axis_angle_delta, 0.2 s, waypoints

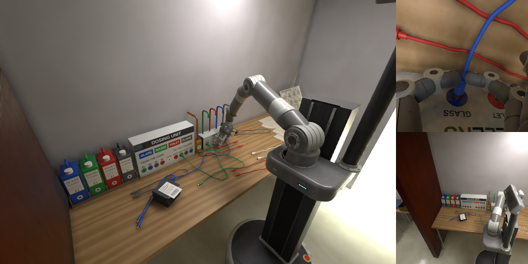R -114 -653 42, 9 -13 -99, 98 17 7, 5, tips 0 -14 158, 30 95 176, 0 14 161, -30 95 176. Base. Camera 800 276 841, -50 -72 -48, -82 58 -1

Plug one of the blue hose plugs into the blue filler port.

position: -0.1 -0.8 0.9; rotation: -0.72 -0.13 -0.68 1.3; gripper: 0.0; thumb: 0.0 1.6 -1.1; index: 0.0 0.1 0.0; middle: 0.0 -2.8 -1.9; ring: 0.0 0.0 0.0
base: 0.0 0.0 0.0
